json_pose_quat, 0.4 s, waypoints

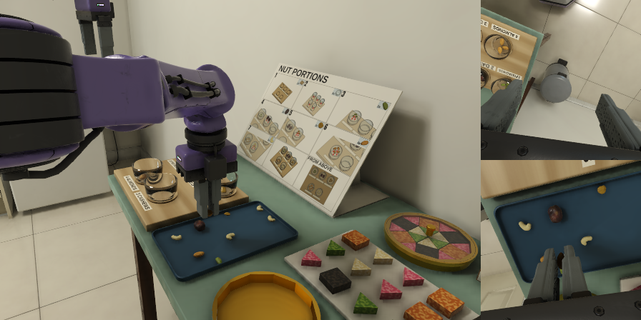R 467 -356 78, 1 0 -100, 97 -25 1, 11. L 491 108 304, 0 0 -100, 0 100 0, 94. Base. Camera 138 -781 413, 63 66 -41, 73 -68 3
{"right": {"position": [0.467, -0.356, 0.078], "rotation": [0.003, 0.790, 0.613, 0.002], "gripper": 0.011}, "left": {"position": [0.491, 0.108, 0.304], "rotation": [0.000, 0.000, 1.000, 0.000], "gripper": 0.094}, "base": [0.000, 0.000, 0.000]}

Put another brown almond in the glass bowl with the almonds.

{"right": {"position": [0.486, -0.189, 0.092], "rotation": [0.002, 0.760, 0.650, 0.000], "gripper": 0.009}, "left": {"position": [0.492, 0.109, 0.303]}}
